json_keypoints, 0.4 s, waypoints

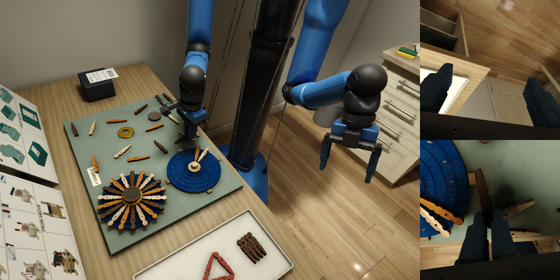R 382 -1 65, 0 -1 -100, -23 -97 1, 11. L 325 461 201, 29 29 -91, -4 96 29, 94. Base. Camera 873 402 693, -59 -38 -72, -61 79 8
{"right": {"points": [381.4, 0.2, 185.0, 385.4, 14.5, 65.0, 378.2, -15.8, 65.1]}, "left": {"points": [291.2, 426.4, 310.5, 323.1, 515.4, 217.2, 327.8, 406.3, 184.4]}, "base": [0.0, 0.0, 0.000]}

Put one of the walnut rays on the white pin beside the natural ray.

{"right": {"points": [379.6, 82.9, 183.7, 382.2, 93.1, 63.8, 378.4, 73.3, 63.7]}, "left": {"points": [290.9, 426.2, 310.6, 322.9, 515.2, 217.3, 327.7, 406.1, 184.5]}, "base": [-0.1, -0.1, 0.000]}
